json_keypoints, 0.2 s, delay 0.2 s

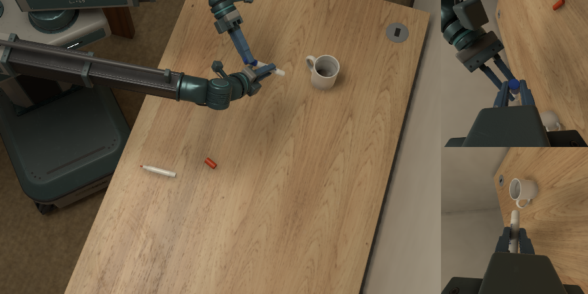R 492 650 222, -25 78 -57, 12 -56 -82, 16. L 446 607 248, 89 5 -46, -45 -17 -88, 18. Camera 1171 187 1807, -32 14 -94, 44 90 -2
{"right": {"points": [522.0, 556.3, 290.1, 489.5, 660.3, 236.7, 493.6, 640.5, 207.4]}, "left": {"points": [339.5, 600.8, 302.7, 437.4, 603.3, 230.9, 454.3, 609.7, 264.2]}}

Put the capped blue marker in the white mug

{"right": {"points": [521.2, 556.7, 290.4, 488.4, 668.8, 248.3, 495.8, 633.4, 196.1]}, "left": {"points": [338.9, 600.0, 303.3, 440.7, 604.0, 239.1, 449.7, 607.4, 256.8]}}
